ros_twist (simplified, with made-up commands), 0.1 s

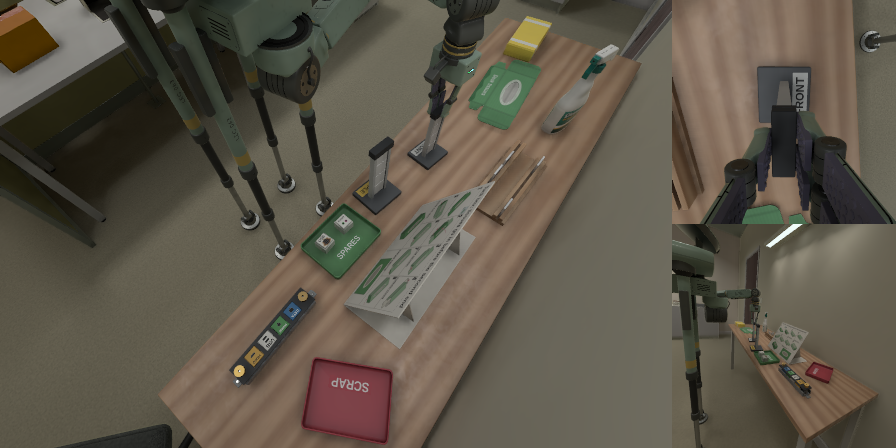R 529 191 175, 0 0 -100, -99 16 0, 17. Base. Camera 745 -430 745, -33 34 -88, 78 63 -5

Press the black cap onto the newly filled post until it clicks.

twist: {linear: {x: 0.000, y: 0.000, z: 0.000}, angular: {x: 0.00, y: 0.00, z: 0.00}}
gripper: {position: 0.000}
cmd_vel: {linear: {x: 0.000, y: 0.000}, angular: {z: 0.00}}
